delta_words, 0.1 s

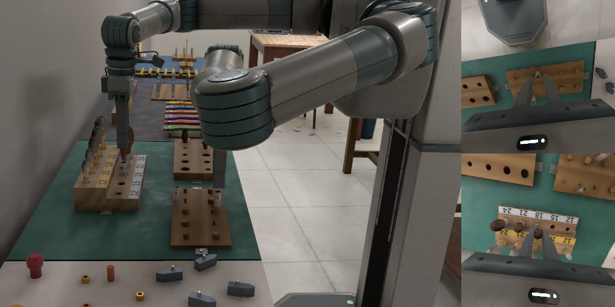R -238 405 1150, 0 100 0, 9 0 -100, 21. L -3 437 1025, 0 100 0, 9 0 -100, 30. Base. Camera 522, 2 34 94, 100 -5 0

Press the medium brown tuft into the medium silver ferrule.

R left 1 down 18 tipaway 0 close 20 L down 28 B500500500
